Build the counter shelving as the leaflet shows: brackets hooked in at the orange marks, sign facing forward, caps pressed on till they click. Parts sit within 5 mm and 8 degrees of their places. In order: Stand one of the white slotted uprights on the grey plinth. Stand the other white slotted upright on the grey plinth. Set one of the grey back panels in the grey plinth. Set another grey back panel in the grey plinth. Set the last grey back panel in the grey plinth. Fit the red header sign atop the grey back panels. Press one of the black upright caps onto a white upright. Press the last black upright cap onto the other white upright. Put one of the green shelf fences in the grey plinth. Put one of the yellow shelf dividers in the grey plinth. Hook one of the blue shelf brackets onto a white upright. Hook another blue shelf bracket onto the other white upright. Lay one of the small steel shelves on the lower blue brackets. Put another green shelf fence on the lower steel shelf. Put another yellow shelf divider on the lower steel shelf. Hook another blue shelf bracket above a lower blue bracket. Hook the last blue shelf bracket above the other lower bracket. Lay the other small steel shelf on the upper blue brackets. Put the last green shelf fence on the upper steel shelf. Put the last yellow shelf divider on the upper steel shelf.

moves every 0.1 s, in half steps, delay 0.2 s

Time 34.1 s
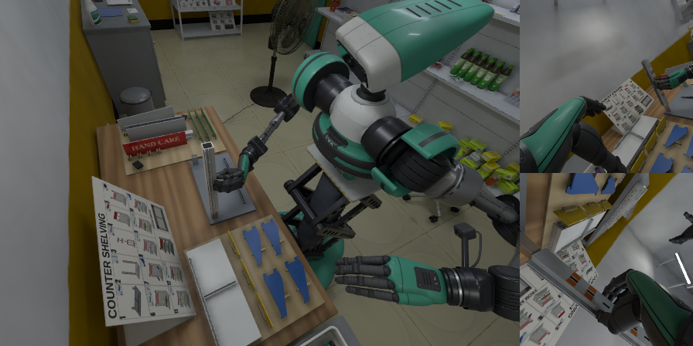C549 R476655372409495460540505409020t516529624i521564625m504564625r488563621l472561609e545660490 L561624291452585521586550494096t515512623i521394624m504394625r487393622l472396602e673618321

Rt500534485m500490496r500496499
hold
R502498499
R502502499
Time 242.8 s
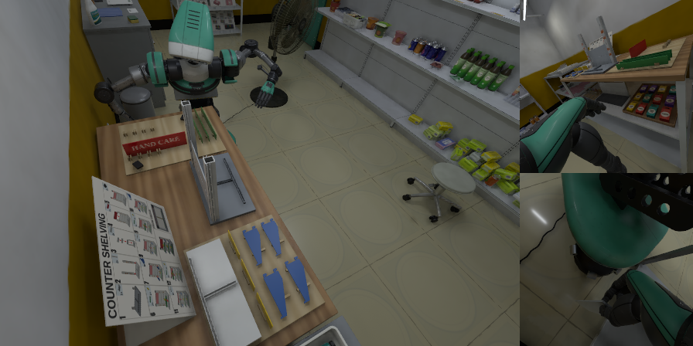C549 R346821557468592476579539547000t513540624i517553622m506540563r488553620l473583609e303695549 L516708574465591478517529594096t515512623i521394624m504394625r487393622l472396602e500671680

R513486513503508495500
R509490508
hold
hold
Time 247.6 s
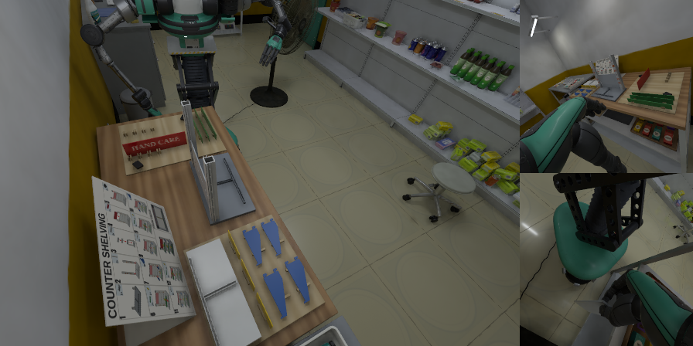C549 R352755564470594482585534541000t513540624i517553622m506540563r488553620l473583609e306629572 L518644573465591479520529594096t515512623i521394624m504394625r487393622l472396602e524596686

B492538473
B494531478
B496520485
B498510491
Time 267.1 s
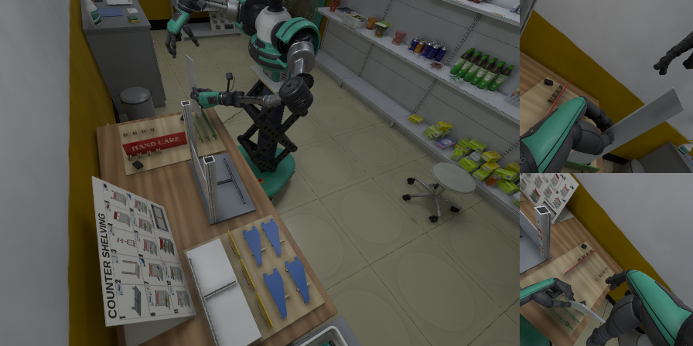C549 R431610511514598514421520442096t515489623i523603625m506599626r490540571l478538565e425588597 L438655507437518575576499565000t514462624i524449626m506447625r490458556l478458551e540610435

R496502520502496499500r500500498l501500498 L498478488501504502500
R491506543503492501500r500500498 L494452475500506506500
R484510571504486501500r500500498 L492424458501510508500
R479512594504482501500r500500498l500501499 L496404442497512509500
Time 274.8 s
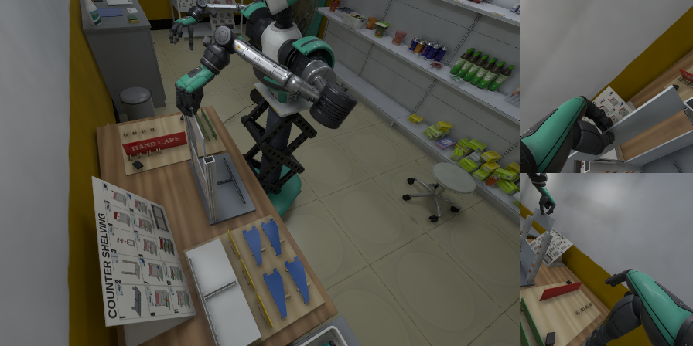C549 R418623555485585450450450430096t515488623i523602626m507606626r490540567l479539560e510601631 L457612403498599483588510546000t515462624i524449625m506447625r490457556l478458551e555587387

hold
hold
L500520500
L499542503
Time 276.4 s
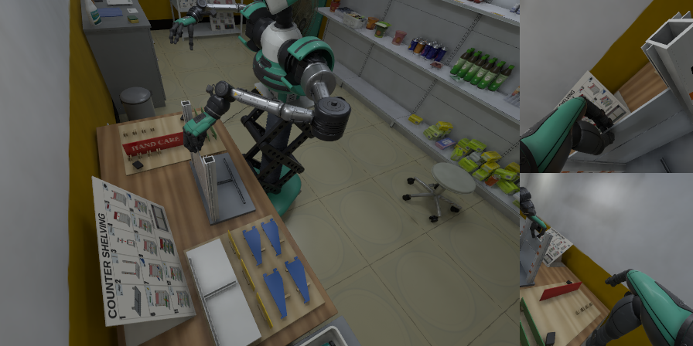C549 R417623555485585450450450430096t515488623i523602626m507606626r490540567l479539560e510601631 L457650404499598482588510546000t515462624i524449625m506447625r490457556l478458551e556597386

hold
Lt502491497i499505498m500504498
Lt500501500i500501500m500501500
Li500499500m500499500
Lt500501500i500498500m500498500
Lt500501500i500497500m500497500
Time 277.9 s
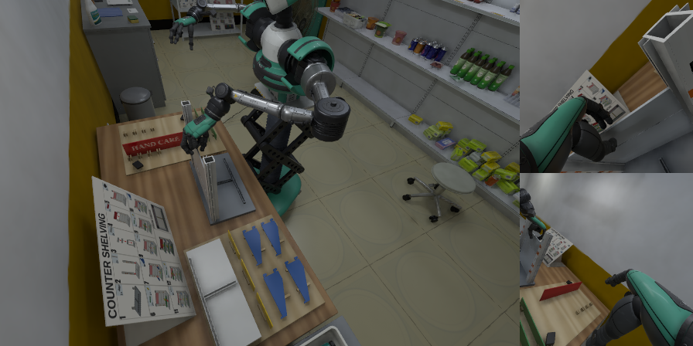C549 R418623555485585450450450430096t515488623i523602626m507606626r490540567l479539560e510601631 L457651404499598482588510546024t515473624i524434626m506434625r490459562l478460557e556598386

Ll501500501
hold
Lr500501501
L500488500l500501501
L500468500r500501501
L500452500e501482502
L500450500e500480500
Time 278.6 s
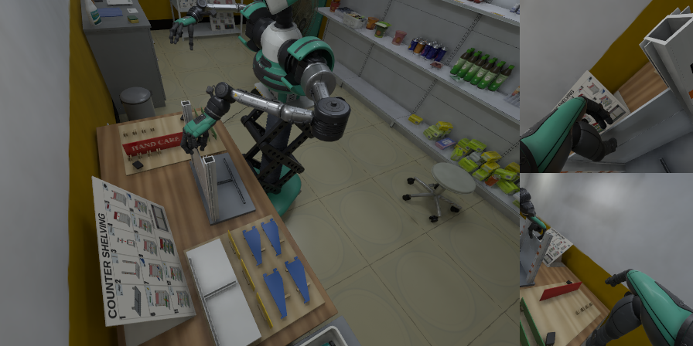C549 R418623555485585450450450430096t515488623i523602626m507606626r490540567l479539560e510601631 L457650404499598482588510546024t515473624i524434626m506434625r490460565l479461559e556597386

L500462500
L503486501499500498500
hold
L500500500
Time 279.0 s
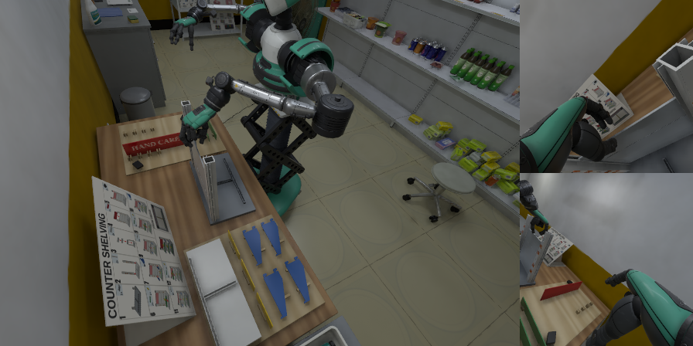C549 R418624555486585450450450430096t515488623i523602626m507606626r490540567l479539560e510602631 L457642404499598482588510546024t515473624i524434626m506434625r490460566l478461560e557595386

hold
R500498500 L500498500
R500498500e499510498 Le500508500
R500498500e501520497 Le499518498
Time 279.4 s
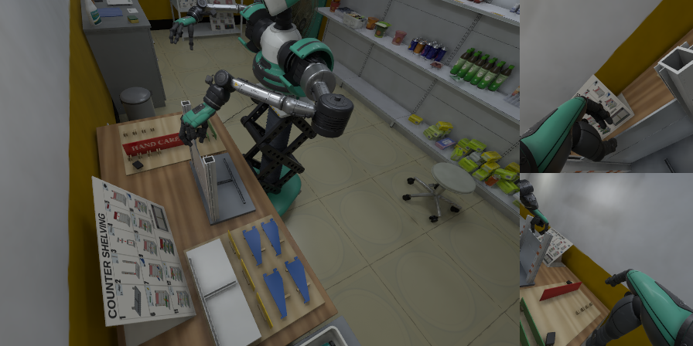C549 R418623555485585450450450430096t515488623i523602626m507606626r490540567l479539560e510602631 L457641404499598482588510546024t515473624i524434626m506434625r490460566l478461560e556594386

Re501528496 Le499528496
Re499526496 Le499526496
R500500500e499524496 L500500500e497522497
Le497512499
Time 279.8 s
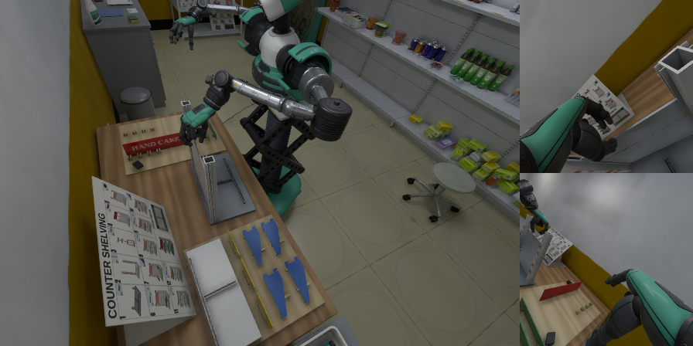C549 R418623555485585450450450430096t515488623i523602626m507606626r490540567l479539560e510605631 L457642404499598482588510546024t515473624i524434626m506434625r490460566l478461560e556597386

hold
hold
hold
hold
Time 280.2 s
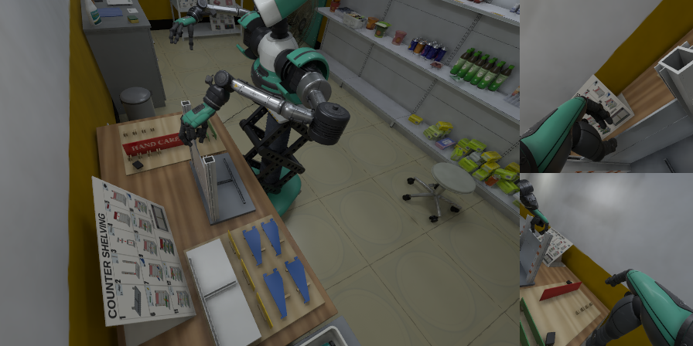C549 R418623555485585450450450430096t515488623i523602626m507606626r490540567l479539560e510608630 L457641404499598482588510546024t515473624i524434626m506434625r490460566l478461560e556600385

hold
L512496498502512499500
L527490497504526501500
L545482496507540502500
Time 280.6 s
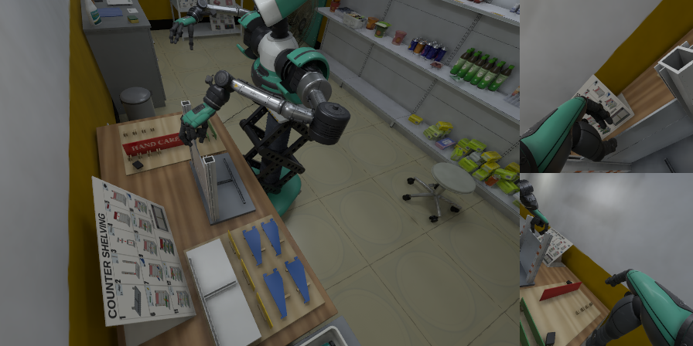C549 R418623555485585450450450430096t515488623i523602626m507606626r490540567l479539560e510608630 L457642404499598482588509546024t515473624i524434626m506434625r490460566l478461560e556600385

R502498499 L558480496511550501500
L568478494516558503500
L571476493520560508500
L577472489525556517500
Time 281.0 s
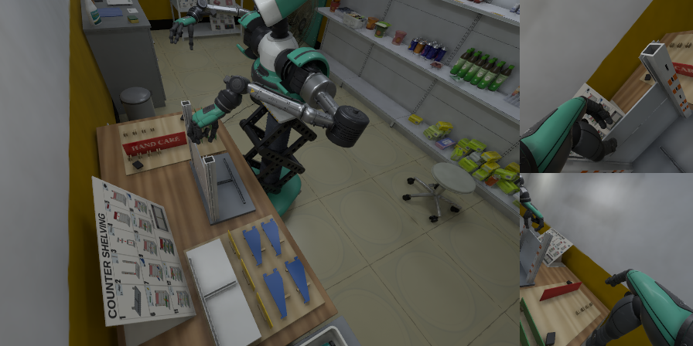C549 R418623555486585450450450430096t515488623i523602626m507606626r490540567l479539560e510608630 L466638403494599488598508518024t515473624i524434626m506434625r490460566l478461560e571604388

L582470487529552524500e592542560
L595468487534542533500e596554571
L606466488534528539500e590566586
L611464490528504539500
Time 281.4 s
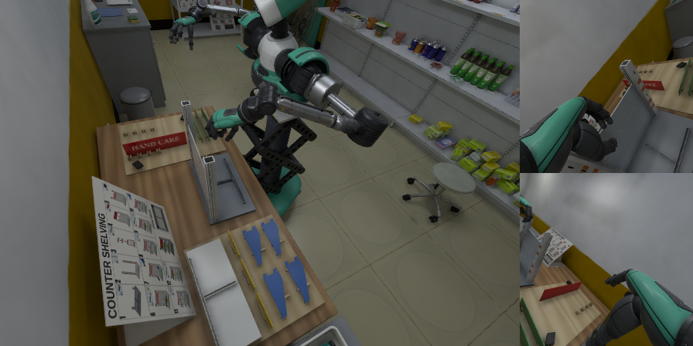C549 R418623555486585450450450430096t515488623i523602626m507606626r490540567l479539560e510608630 L481633402481598509596520483024t515473624i524434626m506434625r490460566l478461560e592610397

L608464494518486534500
L588474498508478523500
L559482501502478512500
L530492501
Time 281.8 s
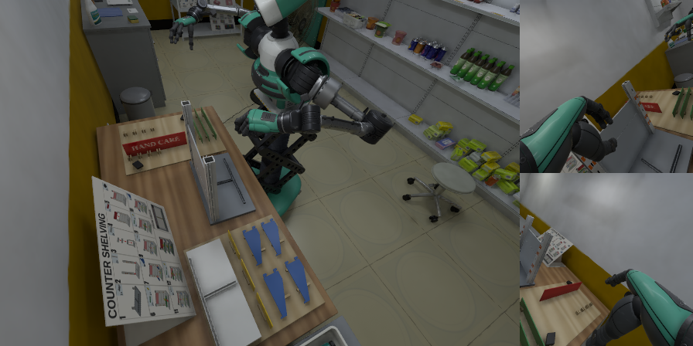C549 R418623555485585450450450430096t515488623i523602626m507606626r490540567l479539560e510608630 L502625401457587524587547487024t515473624i524434626m506434625r490460566l478461560e610624418

L510498499503496501500
hold
L500500500
B500501500
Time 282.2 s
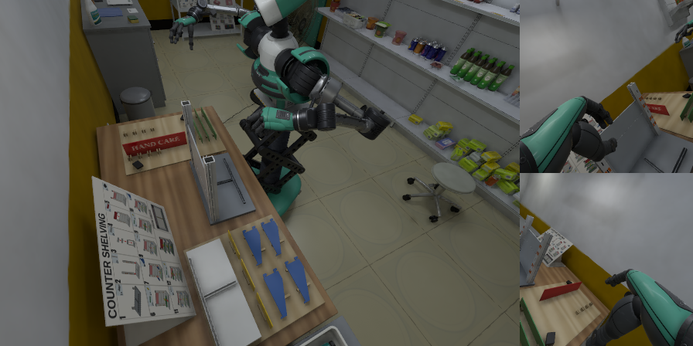C549 R418623555485585450450450430096t515488623i523602626m507606626r490540567l479539560e510608630 L508624401452585520586550494024t515473624i524434626m506434625r490460566l478461560e615629429

B500507500
B500518500
L503502495500500500500 B500530499
L504504488 B501541499
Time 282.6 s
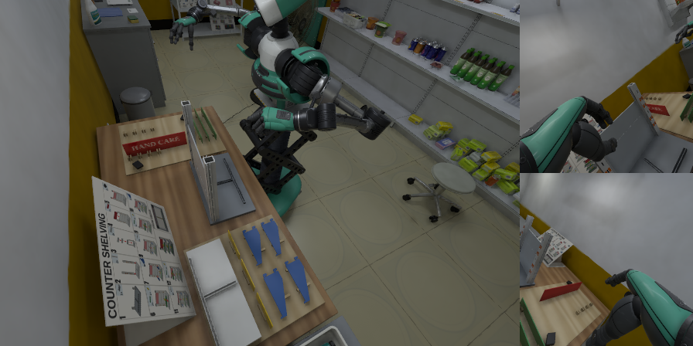C549 R418624554486585449450450430096t515488623i523602626m507606626r490540567l479539560e510608629 L508623400452585520586550494024t515473624i524434626m506434625r490460566l478461560e615629428

B501548499
B501551500
B501550500
B501546499
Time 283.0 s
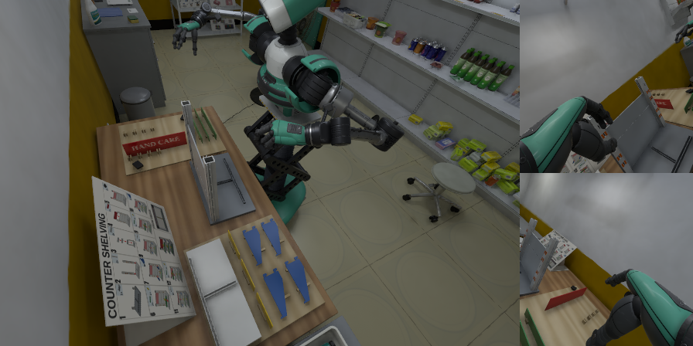C549 R426623538485585450449450430096t515488623i523602626m507606626r490540567l479539560e517608616 L515624383452585521586550494024t515473624i524434626m506434625r490460566l478461560e621629414

B500538499
B500527500
B500514500
hold
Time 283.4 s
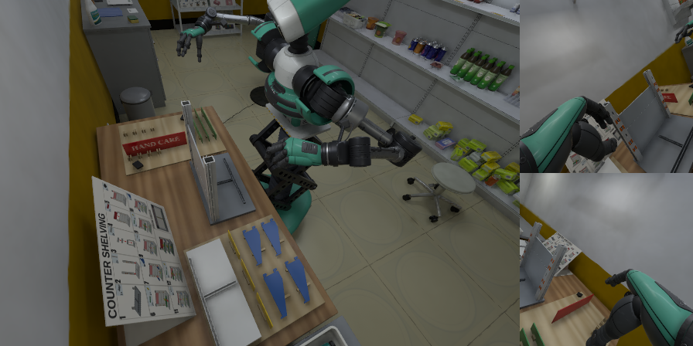C549 R434623522485585450449450430096t515488623i523602626m507606626r490540567l479539560e525608599 L523624367452585521586550494024t515473624i524434626m506434625r490460566l478461560e629629397

hold
hold
hold
hold
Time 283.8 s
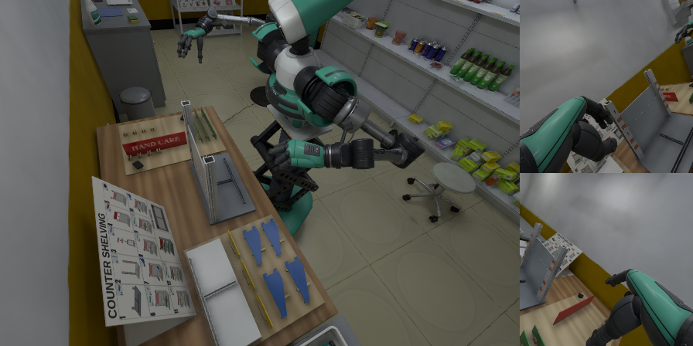C549 R434624521485585450449450430096t515488623i523602626m507606626r490540567l479539560e527608596 L523623367452585521586550494024t515473624i524434626m506434625r490460566l478461560e631629394

hold
hold
hold
hold
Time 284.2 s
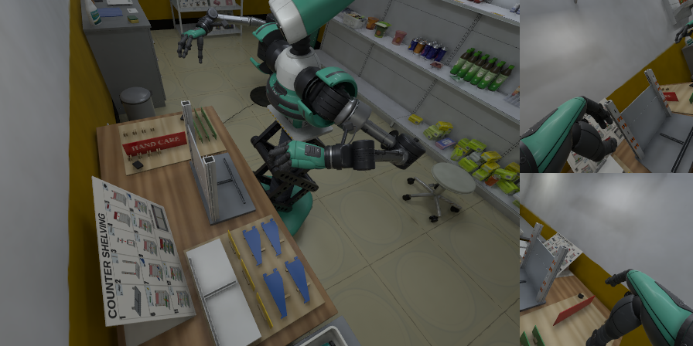C549 R434623521485585450449450430096t515488623i523602626m507606626r490540567l479539560e527608596 L524624366452585521586550494024t515473624i524434626m506434625r490460566l478461560e631629394

hold
R494506489503500489500t500504501i500498500m500496500
R485514482502502474500t500510502i500492500m500490500
R475524470505504458500t500511501i501492499m500489499
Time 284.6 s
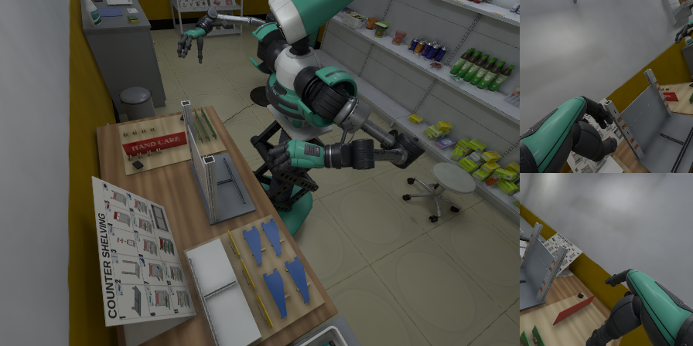C549 R434623521486585450449450430096t515488623i523602626m507606626r490540567l479539560e527608596 L523624366452585521586550494024t515473624i524434626m506434625r490460566l478461560e631629394

R469530464506506448500t500513500m500489499
R466536456508506441500t500510500i500493499m500488500
R466538454511508439500t500511500i500488500m500488501
R465538453516512440500t500512500i500487500m500488500
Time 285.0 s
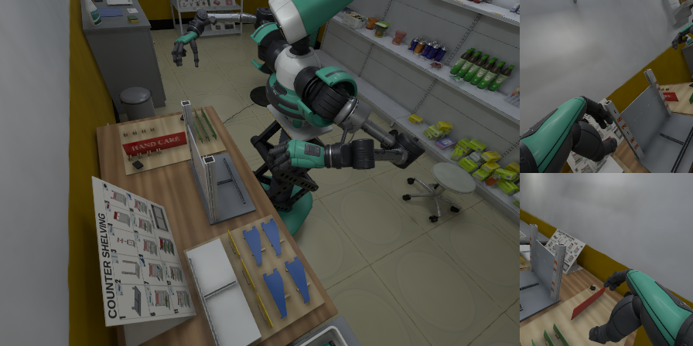C549 R430628515512587452435471430075t515502625i524592625m507592625r490540567l479539560e514602596 L523624366452585521586550494024t515473624i524434626m506434625r490460566l478461560e631629394

R465538453521516442500t500510500i500488500m500488500
R467538452526518445500t500510500i500488500m500488500
R467538452529520448500t500509500i500488500m500488500
R467538452535524453500t500510500i500495500m500495500
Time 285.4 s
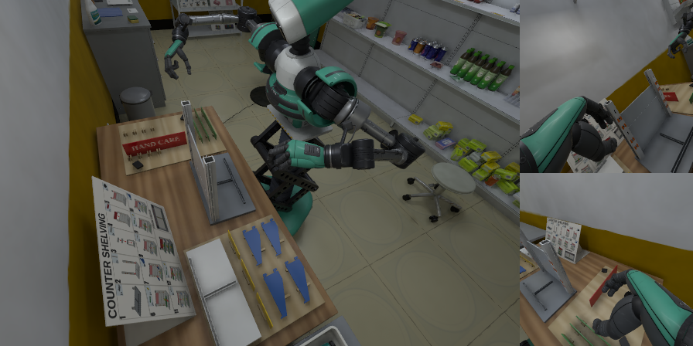C549 R424636505544580459424509435046t515515625i524576625m507576625r490540567l479539560e492602591 L523624366452585521586550494024t515473624i524434626m506434625r490460566l478461560e631629394

R469540451539528458500t500502500
R471538451543530465500t501508498i499495499m499494498r500501498l500500499
R471538451544532468500t500502500i500498500m500497500r500501500l501500500e427514425
R472536453547534476500t500506499i500498500m500498500r500500499l501500500
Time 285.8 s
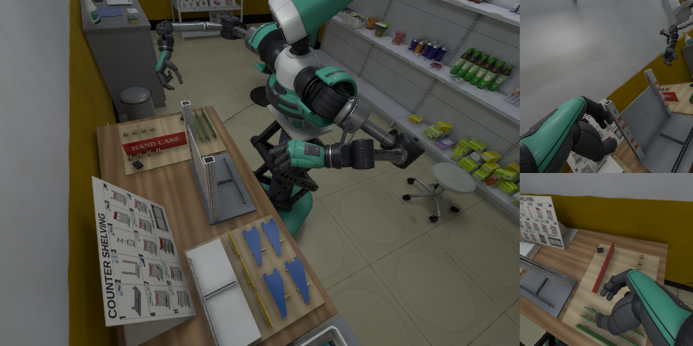C549 R418644496563571468424548456030t515524625i524569625m507569625r490540566l479539560e472609580 L523624366452585521586550494024t515473624i524434626m506434625r490460566l478461560e631629394

R472534453549536482500t501513497i500495499m500495499r500500498l500500498
R474534454551538489500t499500500i500501500m500501500r500500501l499500500
R474534454551540496500t499496501i500502500r500500501l500500501
R475534456550540504500
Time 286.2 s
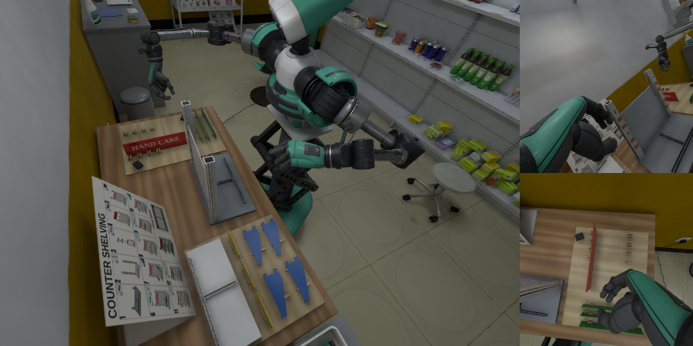C549 R412651486568568474428569494014t516534623i523563625m506563624r490540565l479539558e458612564 L523624366452585521586550494024t515473624i524434626m506434625r490460566l478461560e631629394

R477532455548540511500t500497501
R477530455546540518500
R478530454546540523500
R479530456541540528500
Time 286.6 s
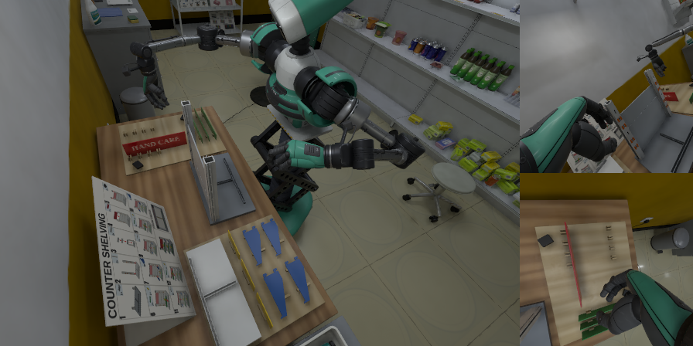C549 R407659477559578480431562538024t515528624i523567625m506566625r490540566l479539560e450611547 L523624366452585521586550494024t515473624i524434626m506434625r490460566l478461560e631629394

R481530456537540534500e489494422
R482530460532536540500
R485528461530534545500
R485526463528530546500
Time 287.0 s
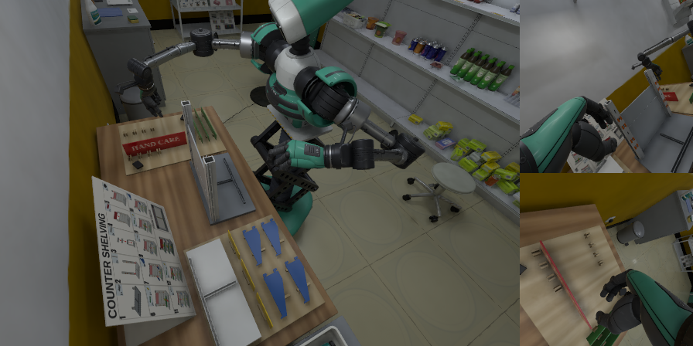C549 R402665469538592489438534570024t515527625i523567625m506566625r490540566l479539560e446611530 L523624366452585521586550494024t515473624i524434626m506434625r490460566l478461560e631629394

R485528463525528544500
R487538466522526539500
R489548472516522535500
R495552485509512520500
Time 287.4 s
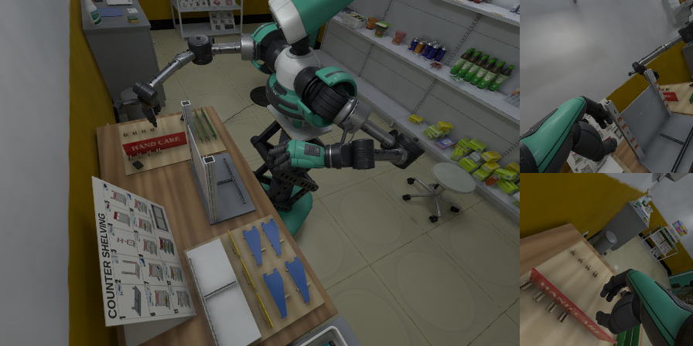C549 R397672462508600503449501586024t515527625i523567625m506566625r490540566l479539560e446612515 L523624366452585521586550494024t515473624i524434626m506434625r490460566l478461560e631629394

R498546494503504509500
R500530500
R501510502500500500500
R501500502
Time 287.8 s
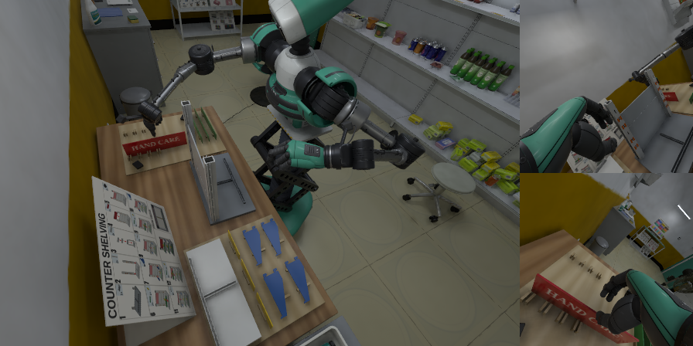C549 R396682459496600509457490590024t515527625i523567625m506566625r490540566l479539560e449618505 L523624366452585521586550494024t515473624i524434626m506434625r490460566l478461560e631629394

hold
R500502500
R501512496498502501500
R501524491497502503500
R501530491e506508487
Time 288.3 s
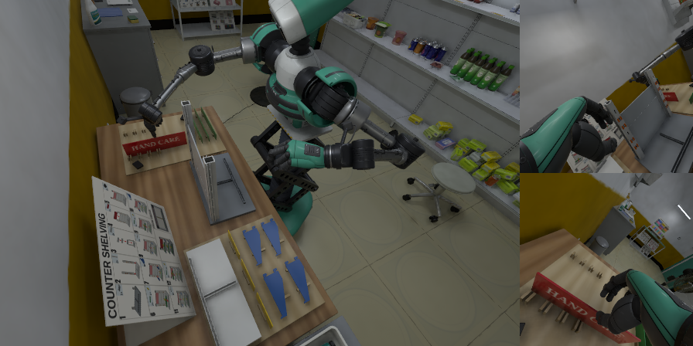C549 R396682459496600509457491590024t515527625i523567625m506566625r490540566l479539560e449619505 L523624366452585521586550494024t515473624i524434626m506434625r490460566l478461560e631629394

R503530495
R502526499
R501524502
R500514500
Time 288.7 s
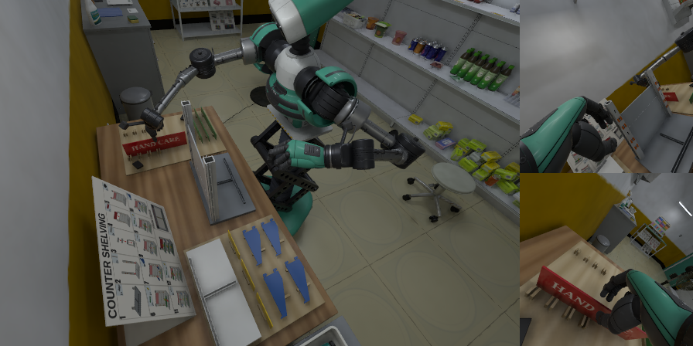C549 R396688457495600507458491590024t515527625i523567625m506566625r490540566l479539560e450621502 L523624366452585521586550494024t515473624i524434626m506434625r490460566l478461560e631629394

hold
hold
hold
Rt500506500i500497500m500496500
hold
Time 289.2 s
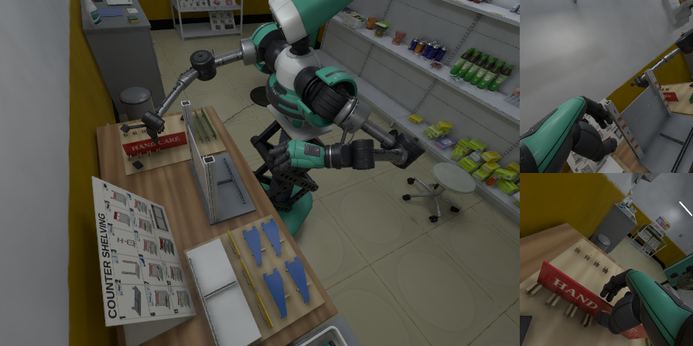C549 R396691457495600507458491590024t515527625i523567625m506566625r490540566l479539560e451623502 L523624366452585521586550494024t515473624i524434626m506434625r490460566l478461560e631629394

Rt500506500i500497500m500495500
Rt500505499i500496500m500495500
Rt500505500m500495500
Rt500504500i500496500m500495500
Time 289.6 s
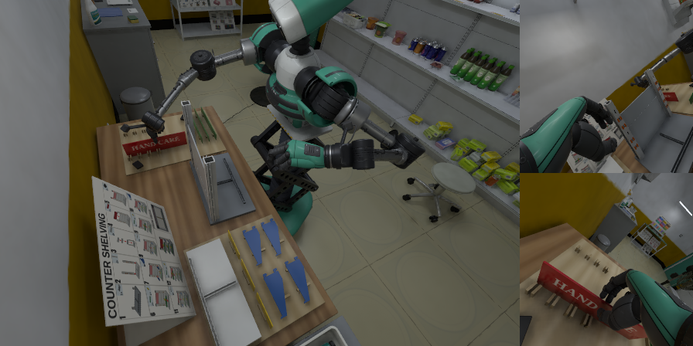C549 R396691457495600507458491590014t515534625i523563625m506562625r490540566l479539560e450623502 L523624366452585521586550494024t515473624i524434626m506434625r490460566l478461560e631629394

Rt500503500i500496500m500495500
Rt500504500i500496500m500495500
Rt500504500i500496500m500495500
Rt500499500i500496500m500500499
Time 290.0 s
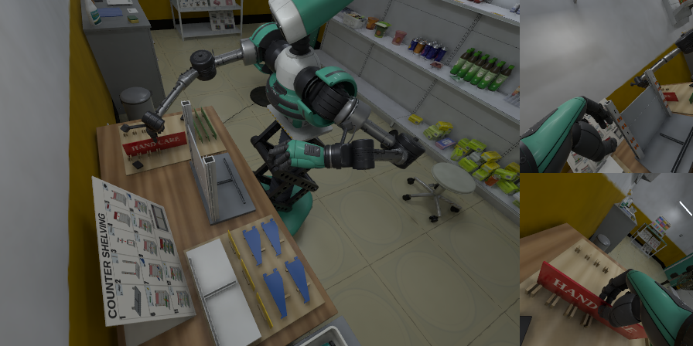C549 R396691457495600507458491590004t515538624i524558625m506556625r490540566l479539560e450623502 L523624366452585521586550494024t515473624i524434626m506434625r490460566l478461560e631629394

Ri500496500m500501499
Ri500495500
Rt500505499i500500499m500498500
Rt501513496i499498498m499495498r500500498l500500498
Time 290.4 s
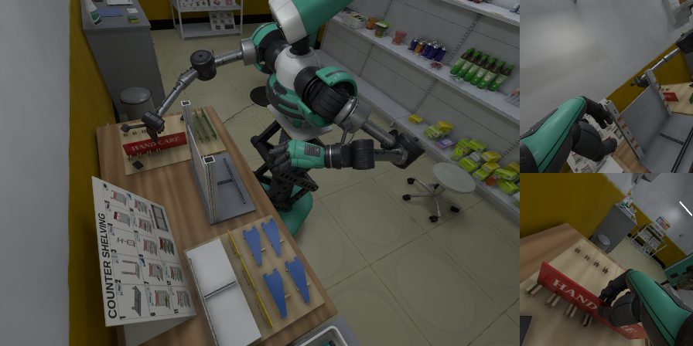C549 R396691457495600507458491590003t515537625i524554625m507555625r490540566l479539560e450622502 L523624366452585521586550494024t515473624i524434626m506434625r490460566l478461560e631629394

Rt502520493i498495497m499492496r500500497
Rt502519493i498491497m499491496r500500497l501500497
Rr500500497
Rt502517493r500500497l501501497
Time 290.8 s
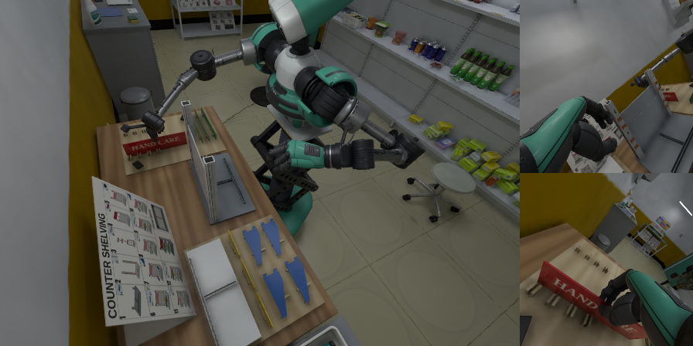C549 R396691457495600507458491590000t515540624i523555625m506555625r490540564l479539558e450623502 L523624366452585521586550494024t515473624i524434626m506434625r490460566l478461560e631629394

Rm500491495r500500497
Rr500500497l500500498
Rr500501497l500500498
R500486500
